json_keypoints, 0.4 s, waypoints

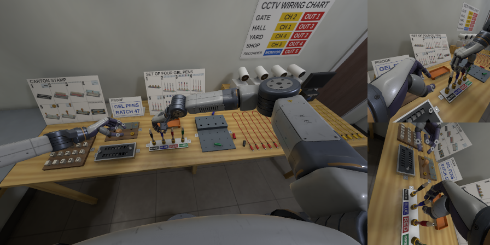R 540 60 137, 0 -1 -100, 52 85 -1, 17, tips 15 31 124, 24 62 125, 6 63 126, -10 40 66, -22 39 60. L 533 249 175, 3 -73 -68, -92 24 -30, 10, tips 15 -29 124, 15 -64 125, 7 -44 74, -10 -40 66, -21 -39 60. Base. Head -7 49. Camera 128 -9 657, 66 -8 -75, -12 -99 0
{"right": {"points": [540.4, 61.1, 256.5, 530.4, 44.4, 136.7, 549.6, 75.9, 136.4], "thumb": [14.9, 30.9, 124.3], "index": [23.7, 62.3, 125.1], "middle": [5.8, 63.4, 125.8], "ring": [-10.1, 40.2, 65.8], "little": [-21.6, 38.9, 59.9]}, "left": {"points": [529.8, 337.0, 256.3, 519.5, 252.8, 170.0, 547.1, 245.5, 179.1], "thumb": [15.2, -29.0, 124.0], "index": [15.4, -64.3, 124.9], "middle": [6.5, -43.7, 74.1], "ring": [-9.9, -40.1, 66.0], "little": [-21.0, -39.0, 59.5]}, "base": [0.0, 0.0, 0.000], "head": [-0.120, 0.849]}

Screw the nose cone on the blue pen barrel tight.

{"right": {"points": [541.6, 60.4, 258.5, 542.0, 41.5, 138.6, 542.0, 78.4, 138.5], "thumb": [15.0, 31.2, 124.0], "index": [23.7, 62.2, 125.1], "middle": [5.8, 63.6, 125.9], "little": [-21.3, 38.9, 60.0]}, "left": {"points": [528.4, 336.4, 257.0, 518.8, 252.9, 170.0, 546.5, 245.4, 179.4], "thumb": [15.2, -28.5, 124.0], "index": [15.3, -64.4, 124.8], "middle": [6.4, -43.6, 73.4], "little": [-20.7, -39.0, 59.6]}, "base": [0.0, -0.1, 0.000]}
